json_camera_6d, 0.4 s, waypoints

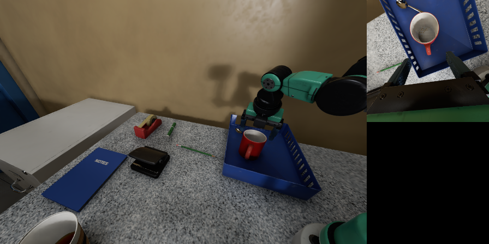R 221 28 395, 20 64 74, 82 30 -48, 69. Camera 1147, 0 -84 -55
{"arm": {"position": [0.221, 0.028, 0.395], "rotation": [0.531, -0.709, 0.464, 0.823, 0.302, -0.481], "gripper": 0.069}}

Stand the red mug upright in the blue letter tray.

{"arm": {"position": [0.221, 0.020, 0.389], "rotation": [0.531, -0.710, 0.462, 0.823, 0.302, -0.481], "gripper": 0.076}}
